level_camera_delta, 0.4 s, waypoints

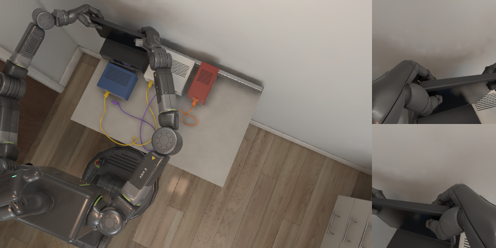R -206 1116 540, -71 65 27, 36 0 93, 11, tips 14 32 124, 20 58 126, 2 58 126, -13 59 121, -28 58 109. L -365 1118 601, 72 64 -28, -36 0 -93, 11, tips 15 -33 124, 21 -59 125, 4 -59 125, -12 -59 121, -28 -58 109. Base. Camera 1363, 0 99 15, 100 0 0

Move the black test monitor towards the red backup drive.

R501457499500501500489t511553463i499469483m503483491r501494497l502496499 L499458501500499500489t509448465i498530484m501515492r501508497l502505498 B500500500
